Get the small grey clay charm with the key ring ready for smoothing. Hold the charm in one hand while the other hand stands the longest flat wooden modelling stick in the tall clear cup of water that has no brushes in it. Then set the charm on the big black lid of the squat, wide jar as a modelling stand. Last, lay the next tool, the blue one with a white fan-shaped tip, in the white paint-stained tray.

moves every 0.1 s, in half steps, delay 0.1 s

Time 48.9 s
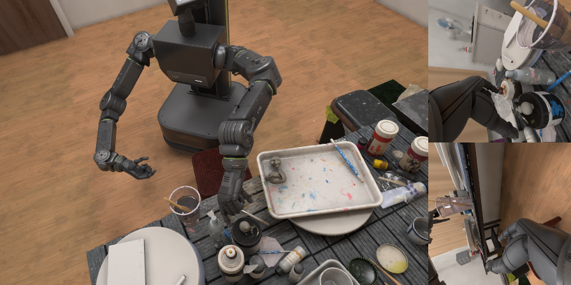C552 R423722403588453509543569442028t513512605i512567605m505537562r491534555l482533550e369722489 L502678333541582460565505576058t513508604i512412604m506464562r491466555l482467550e528651436

hold
hold
hold
hold
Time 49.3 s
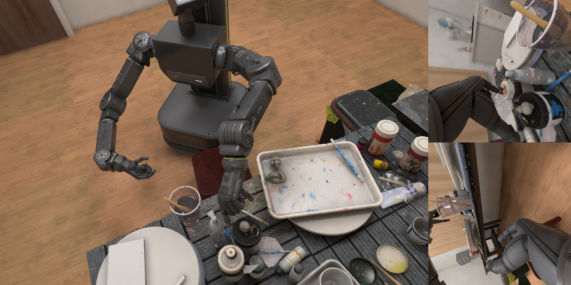C552 R423722403588453509543569442028t513512605i512567605m505537562r491534555l482533550e369722489 L502678333541582460565505576059t513510603i512413604m506464562r491466555l482467550e528651436

L497500510500500502500t500493501i500504501
L494504517503498504500t500489498i500509497
L494506527505498505500t500486492i500512491
L490508534507498507500t500488488i500510489
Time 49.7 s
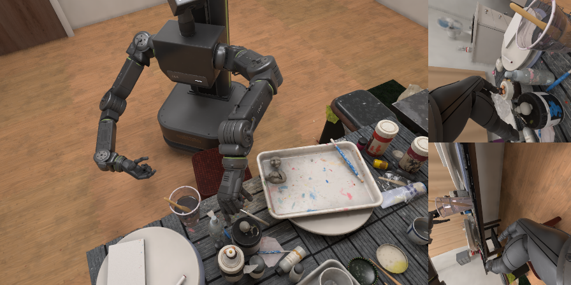C552 R423722403588453509543569442028t513512605i512567605m505537562r491534555l482533550e369722489 L502678334540583461565505576046t513501603i512421605m506464562r491466555l482467550e530650437

L487512540510498511500t500490489i501509489
L486514546510496513500t500489493i501510494
L483518553512496515500t501489497i501510497
L481520557514494516500t501491499i501509499
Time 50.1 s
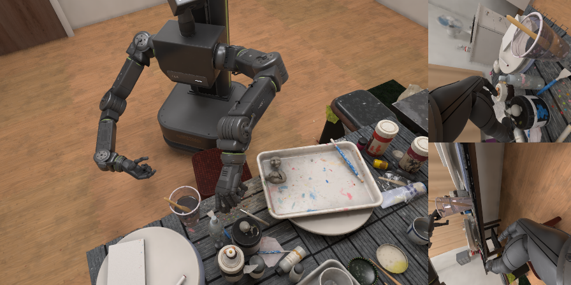C552 R423722403588453509543569442028t513512605i512567605m505537562r491534555l482533550e369722489 L500681341535587465563505577025t513487591i513435592m506464562r491466555l482467550e536649440

L479524555517494520500t501491500
L476524550519494522500i501505500
L473528538521494521500t500502500i500501499
L469528524521494521500t500503499i501505499m500500499r500500498l500500499
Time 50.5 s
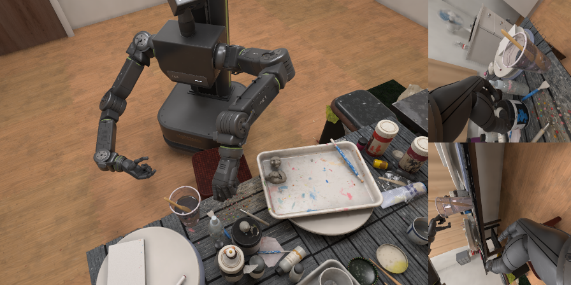C552 R423722403588453509543569442028t513512605i512567605m505537562r491534555l482533550e369722489 L496685350526593475560505580011t514477591i515443592m506464562r491466555l482467550e540649441

L471526510519494522500t500501500i500502500m500500501r500500501l500500501
L472524502517494520500t500497500r500500501
L475518497514494516500t500498500r500500501l500500501
L479516497512496515500t500498499i500503499m500500499r500500499l500500499
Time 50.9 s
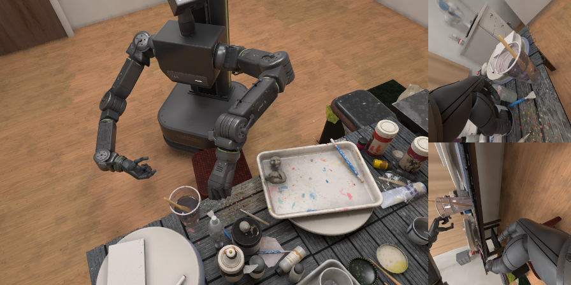C552 R423722403588453509543569442028t513512605i512567605m505537562r491534555l482533550e369722489 L490690352515598487556503583011t514478591i515445591m506464563r492466556l482467550e538651439

L486512498508498511500t500499500i499500500m499500500r500500499l501500500
L490510499505498509500t500498500i500502500l501500500
L492506499t500499500i500499500
L496502501i500499500r500500501
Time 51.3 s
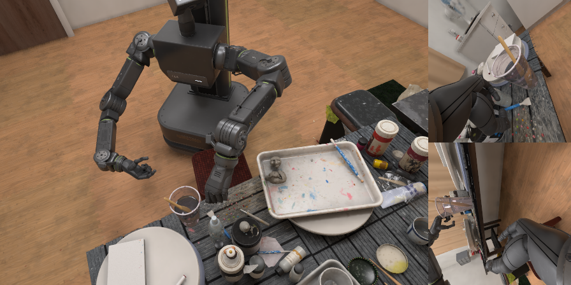C552 R423722403588453509543569442028t513512605i512567605m505537562r491534555l482533550e369722489 L488693352508599492555502584009t514476590i515446591m505464562r492466555l482467550e536653438

hold
hold
hold
L496516497
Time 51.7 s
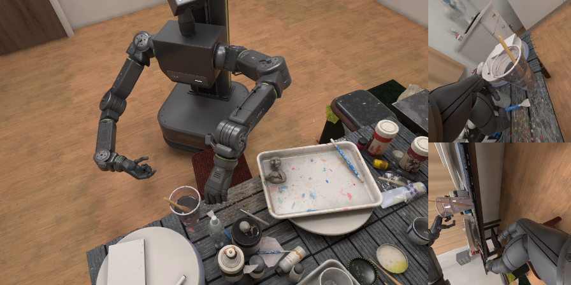C552 R423722403588453509543569442028t513512605i512567605m505537562r491534555l482533550e369722489 L487693352508599492554502584009t514476590i515445591m505464563r492466556l482467550e536653438

L493536491
L488560485502502500500
L487576481
L485584480
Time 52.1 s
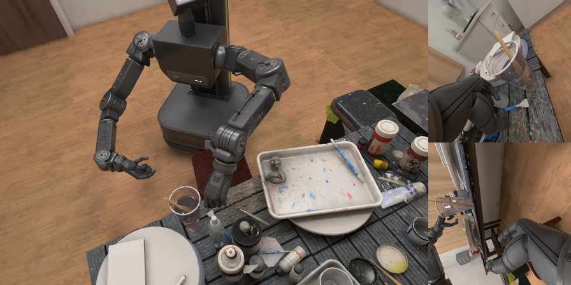C552 R423722403588453509543569442028t513512605i512567605m505537562r491534555l482533550e369722489 L486700350508599493555502584009t514476590i515445591m505464563r492466556l482467550e534657435

L485584482
L488574485e476528483
L490562489e474516487
L495544493e477506491
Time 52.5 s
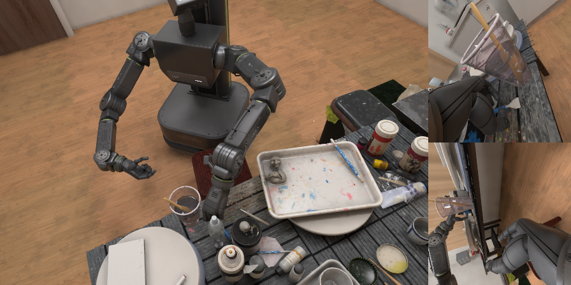C552 R423722403588453509543569442028t513512605i512567605m505537562r491534555l482533550e369722489 L484714346508599493555501583009t514476590i515445591m505464563r492466556l482467550e530661432

L496530499
L500514500
hold
L500502502
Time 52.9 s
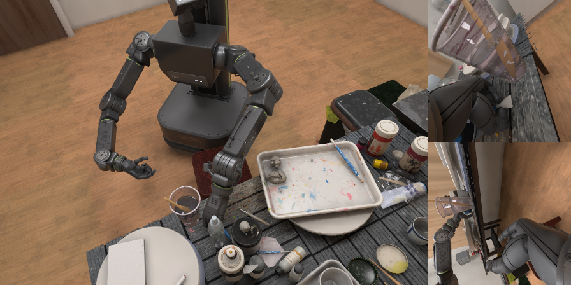C552 R423722403588453509543569442028t513512605i512567605m505537562r491534555l482533550e369722489 L483719346508599493555502583009t514476590i515445591m505464563r492466556l482467550e529662432

hold
hold
Lt500501501
Li499500501
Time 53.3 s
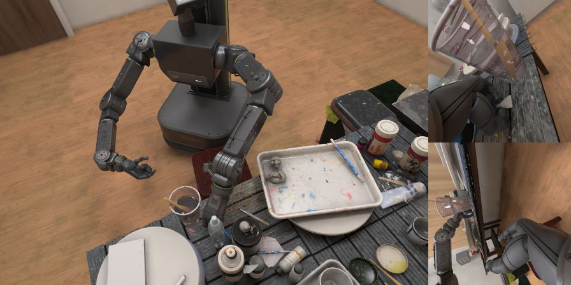C552 R423722403588453509543569442028t513512605i512567605m505537562r491534555l482533550e369722489 L483719346508599493555502583009t514476590i515445591m505464563r492466556l482467550e529662432

hold
Lt500497501i500503501
Lt500496500i500505500
Lt500496500
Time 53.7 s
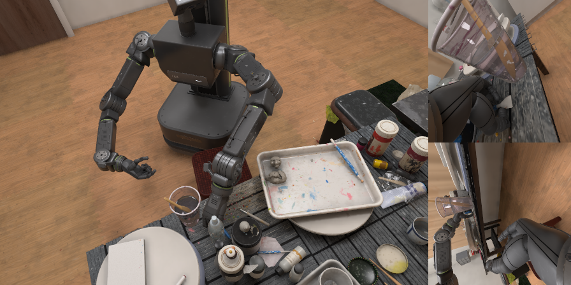C552 R423722403588453509543569442028t513512605i512567605m505537562r491534555l482533550e369722489 L483719346508599493555502583007t514475590i515446592m505464563r492466556l482467550e529662432

Li500505500
Li500504500
Lt500499501i500504501
Lt500498501i500504501
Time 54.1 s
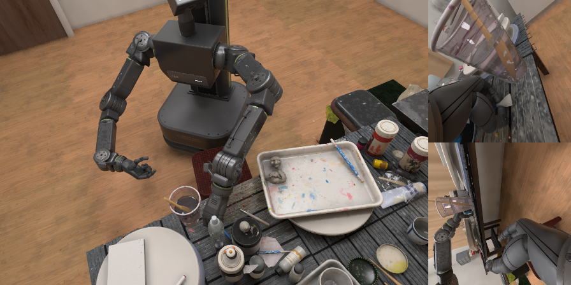C552 R423722403588453509543569442028t513512605i512567605m505537562r491534555l482533550e369722489 L483719345508599493555502583001t514471590i515452591m505464562r492466556l482467550e529662432

Lt500497500i500504500
Lt500496500i500499500
Lt500496500
Lt501499499i501502499m500499500r500500499
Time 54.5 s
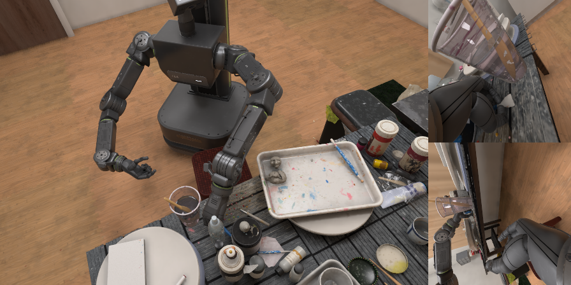C552 R423722403588453509543569442028t513512605i512567605m505537562r491534555l482533550e369722489 L483719346508599493555502583000t514469590i516453591m505464562r492466556l482467550e529662432

Lt501498498i501506498m501500498r500500497l500500498
Lm501500497
Li500504499l500500498
Lm500500497r500500498l500500498
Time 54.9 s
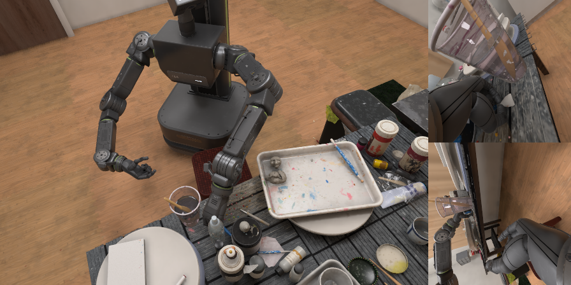C552 R423722403588453509543569442028t513512605i512567605m505537562r491534555l482533550e369722489 L483719345508599493555502583000t514469590i516455591m506464560r492466553l482467548e529662432

hold
Lm500500497r500500498l501500498
hold
Lm500500497r500500498l500499498
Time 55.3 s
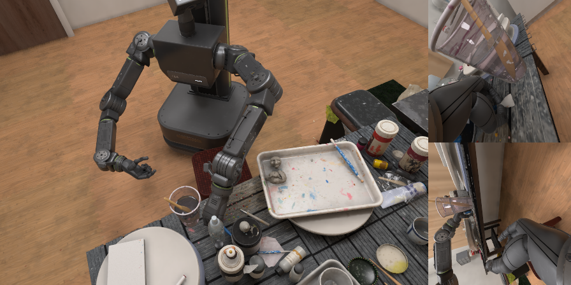C552 R422722403588453509543569442028t513512605i512567605m505537562r491534555l482533550e369722489 L483719346508599493555502583000t514469590i516455591m506464557r492467551l482467546e529662432

L501490504
L499472504
L500446512m500499499r500499499l500499499
L499420524
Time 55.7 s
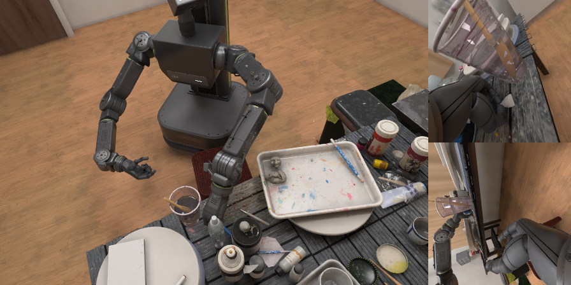C552 R423722403588453509543569442028t513512605i512567605m505537562r491534555l482533550e369722489 L483717346508599493555502583000t514469590i516455591m506464555r492467550l482466545e529660433

L514412545
L535416568
L560434589i501504498r500499499
L580454604
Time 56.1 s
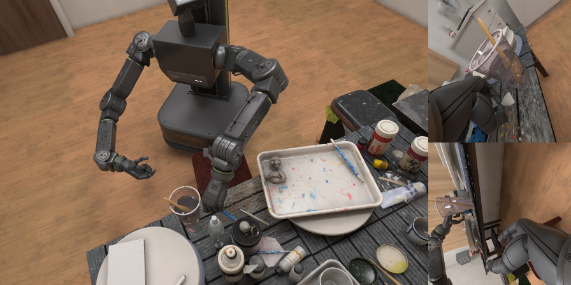C552 R423722403588453509543569442028t513512605i512567605m505537562r491534555l482533550e369722489 L486703354508599492555502583000t515469589i516455591m506463554r492466549l482465544e539651440

L593470611
L604478611
L613480594
L626478568
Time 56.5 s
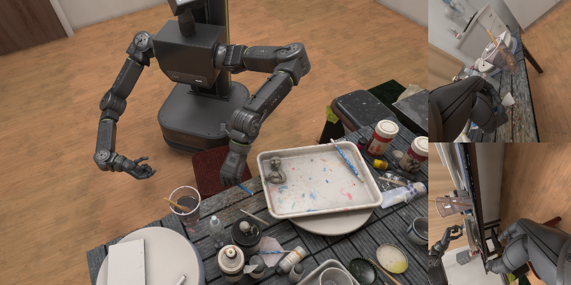C552 R423722403588453509543569442028t513512605i512567605m505537562r491534555l482533550e369722488 L503697372508599492555503584000t515469590i516455591m506463554r492465548l482465544e561653455

L637476532
L643476499
L644476475
L644476463
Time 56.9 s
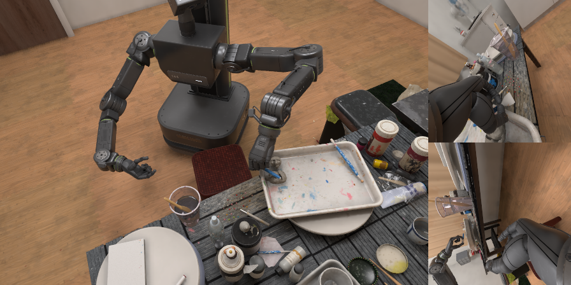C552 R423722403588453509543569442028t513512605i512567605m505537562r491534555l482533550e369722488 L526693376507599492555503583000t515469590i516455591m506463554r492465548l482465544e571663463

L640480457
L634490458
L603510468
L562532482
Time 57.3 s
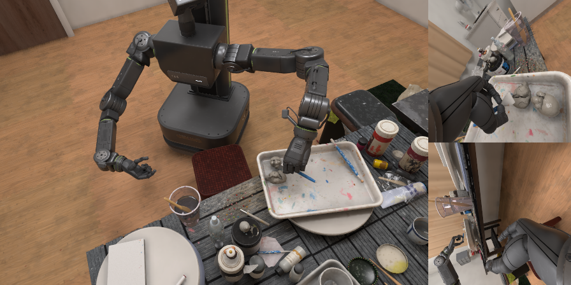C552 R423722403588453509543569442028t513512605i512567605m505537562r491534555l482533550e369722488 L549691369507600493555502583000t515469590i516455591m506463554r492465548l482465544e571663462

L527536492
hold
hold
L500500502
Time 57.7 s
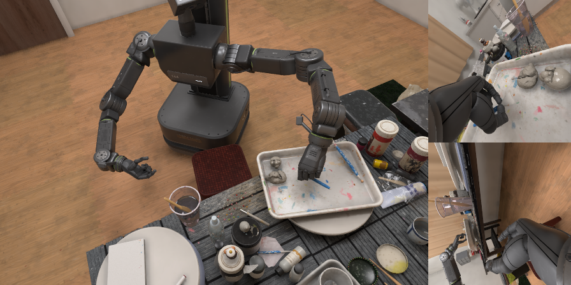C552 R423722403588453509543569442028t513512605i512567605m505537562r491534555l482533550e369722489 L554696368508599493555502583000t515469590i516455591m506463554r492465548l482465544e571665462

hold
hold
L498518502
L498538502
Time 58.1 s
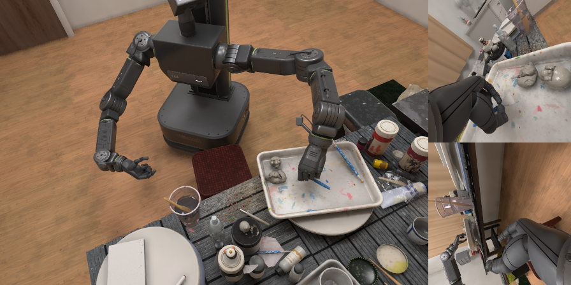C552 R423722403588453509543569442028t513512605i512567605m505537562r491534555l482533550e369722488 L554696368508599493555502583000t515469590i516455591m506463554r492465548l482465544e571665462

L498546502
L498540502
hold
L500510502
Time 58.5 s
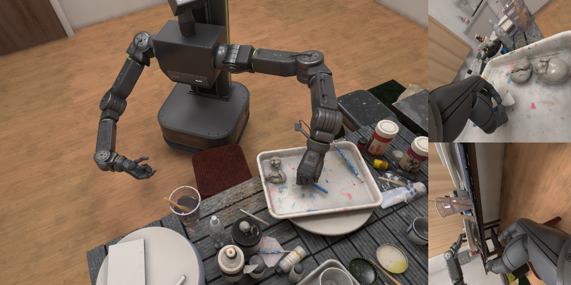C552 R423722403588453509543569442028t513512605i512567605m505537562r491534555l482533550e369722488 L554704368508599493555502583000t515469590i516455591m506463554r492465548l482465544e572668462

hold
hold
Lt500497500i501505497
hold
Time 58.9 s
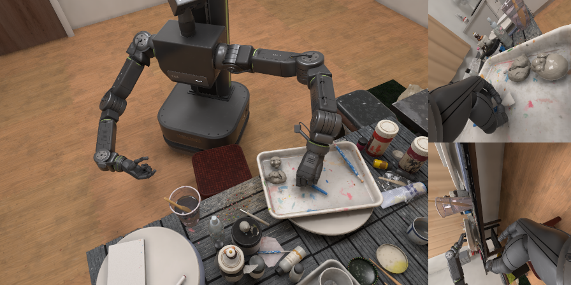C552 R423722403588453509543569442028t513512605i512567605m505537562r491534555l482533550e369722488 L554705368508599493555502583000t515469590i516455591m506463554r492465548l482465544e572668462

L498498502t500499500i500502499
Lt500500499i500499500
Lt500501499
Lt500502499i500498500
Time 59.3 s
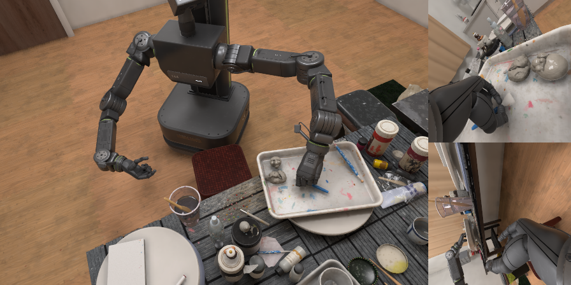C552 R423722403588453509543569442028t513512605i512567605m505537562r491534555l482533550e369722488 L554705368508599493555502583000t515470590i516455592m506463554r492465548l482465544e572668462

Lt500503500i499497500
Lt500505500i499493500m500500502r500500502l500500501
Lt499510502i498488500m500501505r500502503
Lt499514501i498484500m500501506r500501505l501502503
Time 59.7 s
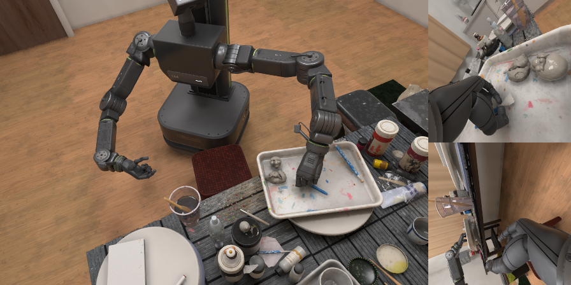C552 R423722403588453509543569442028t513512605i512567605m505537562r491534555l482533550e369722488 L554705368508599493555502583005t515474590i516450591m506463555r492465549l482465545e572668462

Lt497514501i498485500
Lt499509500m500500503l500500503
Lr500500502l500500502
Lm500500502
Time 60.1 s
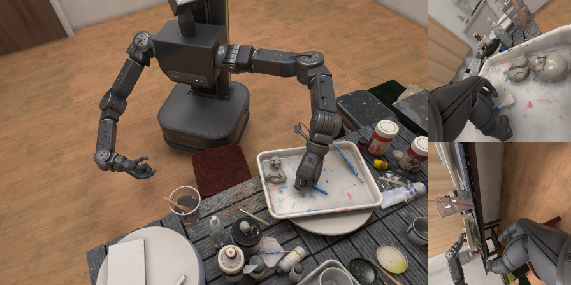C552 R423722403588453509543569442028t513512605i512567605m505537562r491534555l482533550e369722488 L554705368508599493555502583027t513488591i513433591m506464561r492466554l482467548e572668462

L500492502r500500502l500500501
L500482502l500500501
L500464502
L498446502
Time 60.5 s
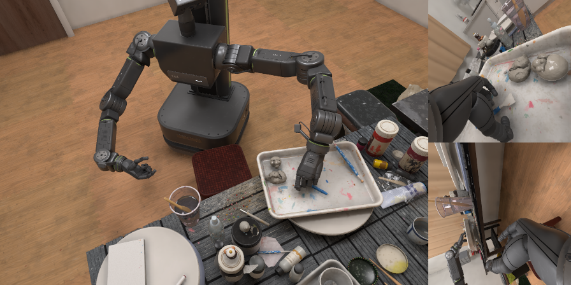C552 R423722403588453509543569442028t513512605i512567605m505537562r491534555l482533550e369722488 L554703368508599493555502583028t513489591i513433591m506464562r492466556l482467549e572667462

L495428511
L491410523
L485406542
L482414559
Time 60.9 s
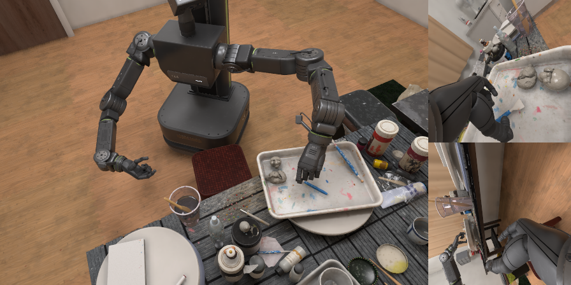C552 R423722403588453509543569442028t513512605i512567605m505537562r491534555l482533550e369722488 L553691370508599493555502583028t513489591i513433591m506464562r492466556l482467550e572664464

L480430563
L483448555
L487466538
L493482521
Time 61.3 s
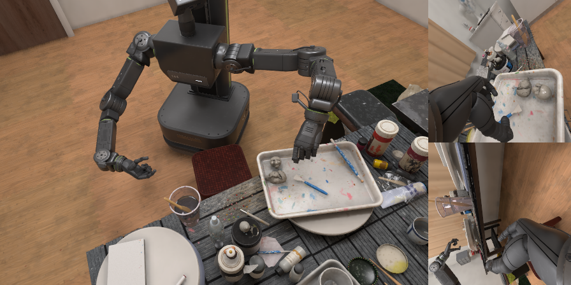C552 R423722403588453509543569442028t513512605i512567605m505537562r491534555l482533550e369722488 L550680379508599492555502583028t513489591i513433591m506464562r492466556l482467550e575665468

hold
hold
hold
hold
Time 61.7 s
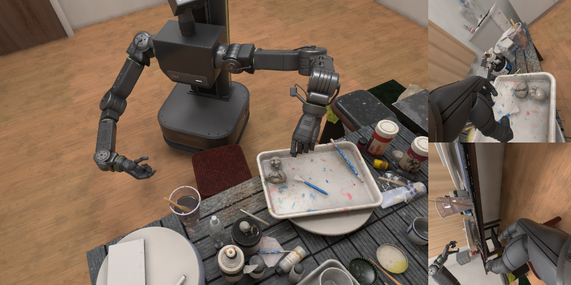C552 R423722403588453509543569442028t513512605i512567605m505537562r491534555l482533550e369722488 L550678381508599493555502583028t513489591i513433591m506464562r492466556l482467550e575665468

hold
hold
hold
hold
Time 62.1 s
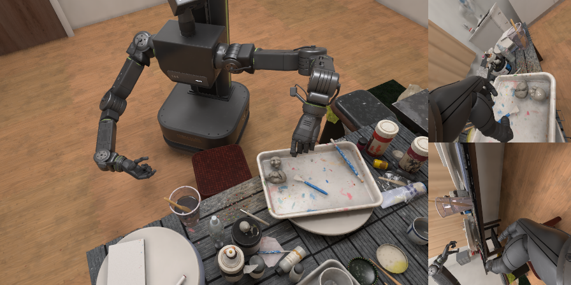C552 R423722403588453509543569442028t513512605i512567605m505537562r491534555l482533550e369722488 L550678381508599493555502583028t513489591i513433591m506464562r492466556l482467550e575665468

hold
hold
hold
hold
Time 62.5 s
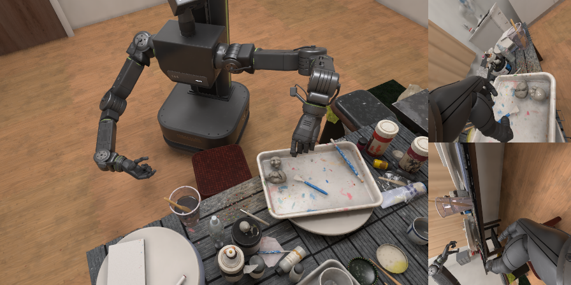C552 R423722403588453509543569442028t513512605i512567605m505537562r491534555l482533550e369722488 L550678381508599493555502583028t513489591i513433591m506464562r492466556l482467550e575665468

hold
hold
hold
hold
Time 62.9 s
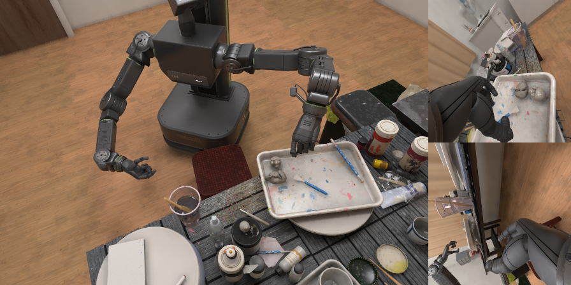C552 R423722403588453509543569442028t513512605i512567605m505537562r491534555l482533550e369722488 L550678381508599493555502583028t513489591i513433591m506464562r492466556l482467550e575665468

done
